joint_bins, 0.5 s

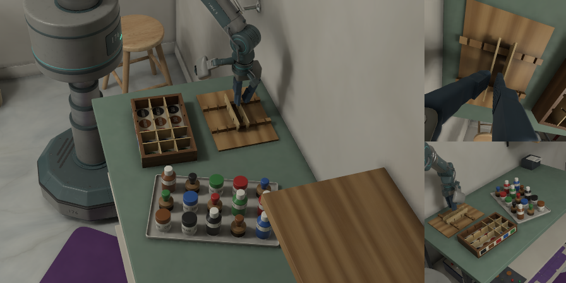R joints 18 62 67 0 51 -138, 691 -216 81, -1 0 -100, -87 -50 1, 11. Torso joints 277. Base. Camera 953 -1712 1432, -16 68 -72, 96 26 4

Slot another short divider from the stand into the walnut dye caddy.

127 130 127 128 126 125 31 128 128 128 128
